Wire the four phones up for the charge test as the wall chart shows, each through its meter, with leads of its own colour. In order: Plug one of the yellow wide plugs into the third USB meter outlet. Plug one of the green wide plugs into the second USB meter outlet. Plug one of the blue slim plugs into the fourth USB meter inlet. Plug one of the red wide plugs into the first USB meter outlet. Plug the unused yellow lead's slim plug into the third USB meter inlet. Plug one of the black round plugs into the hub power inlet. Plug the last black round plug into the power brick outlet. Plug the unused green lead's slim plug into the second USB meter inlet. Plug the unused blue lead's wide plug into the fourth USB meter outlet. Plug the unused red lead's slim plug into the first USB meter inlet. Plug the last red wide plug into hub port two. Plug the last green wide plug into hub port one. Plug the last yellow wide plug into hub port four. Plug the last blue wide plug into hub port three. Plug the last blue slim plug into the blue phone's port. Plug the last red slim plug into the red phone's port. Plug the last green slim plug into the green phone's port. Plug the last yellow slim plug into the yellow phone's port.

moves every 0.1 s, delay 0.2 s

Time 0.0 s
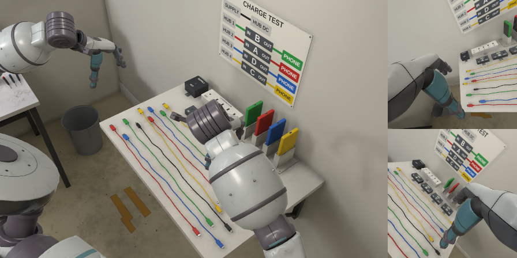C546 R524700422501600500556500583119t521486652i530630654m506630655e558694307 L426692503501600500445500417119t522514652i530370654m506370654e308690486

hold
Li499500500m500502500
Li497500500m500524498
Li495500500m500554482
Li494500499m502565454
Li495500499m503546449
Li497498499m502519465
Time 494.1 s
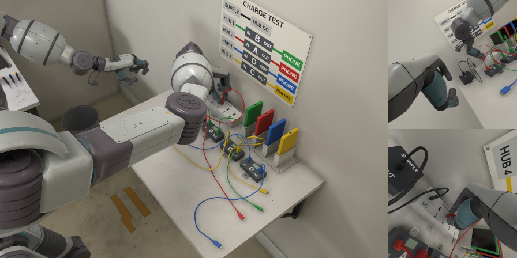C546 R533749533525588459579506562000t522543653i524574655m509554582e495673426 L445736554553582522424557470013t524466633i526418635m509446593e301645532

hold
hold
Rt504524491
hold
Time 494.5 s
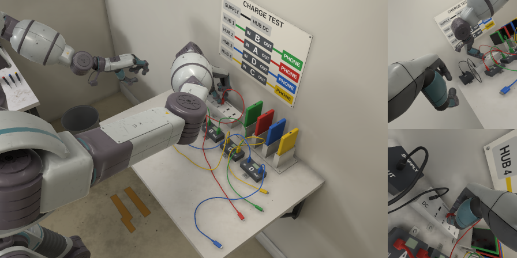C546 R533749533525588459578506562000t523544653i524574656m509554582e495673426 L445736554553582522424557470013t524466633i526418635m509446593e301645532

hold
hold
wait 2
R500507498
R500508498
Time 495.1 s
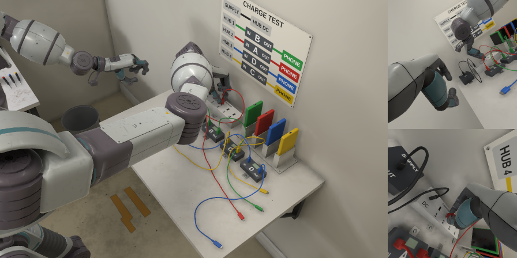C546 R533749533525588459578506562000t523544653i524575656m509554582e495673426 L445736554553582522424557470013t524466633i526418635m509446593e301645532

R500509498
R499509498
R499510498
R498511498
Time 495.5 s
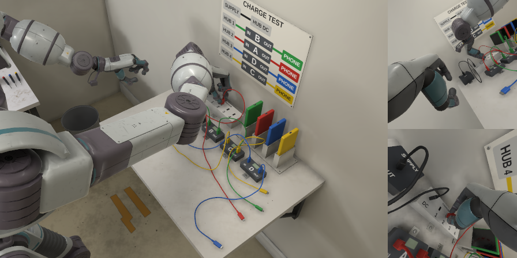C546 R533750533525588459578506562000t522545653i524575656m509554582e494673426 L445736554553582522424557470013t524466633i526418635m509446593e301645532

hold
hold
hold
hold
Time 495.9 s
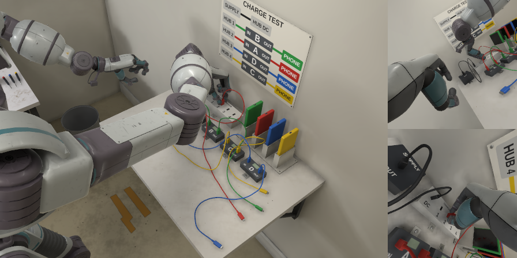C546 R533751533525588459578506562000t522545653i524575656m509554582e494673426 L445736554553582522424557470013t524466633i526418635m509446593e301645532

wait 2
R500505499t503512497i502488497
R500503499t500501500i500499500
Rt500499500i500501500
R500503499
Rt500500499i500500499
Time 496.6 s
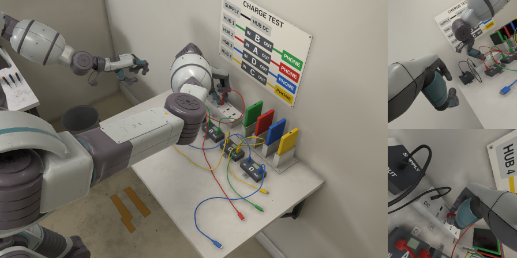C546 R533751533525588459578506562001t522544653i524577656m509554582e494673426 L445736554553582522424557470013t524466633i526418635m509446593e301645532

Rt500499500i500500499
Rt500496500i499504500m500500501
Rt500490500i499507499m500500505
R500501500t500488500i499509499m500500506
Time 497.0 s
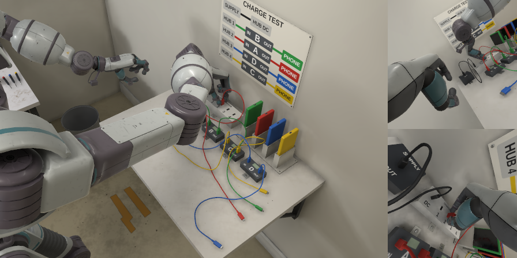C546 R533751533525588459578507562003t522542653i524578656m509554582e494673426 L446736554553582522424557470013t524466633i526418635m509446593e301645532

R499499500i499506499m500500506
R497492504m500501505
R494483508m500500503
R490470513i500499500m500501503
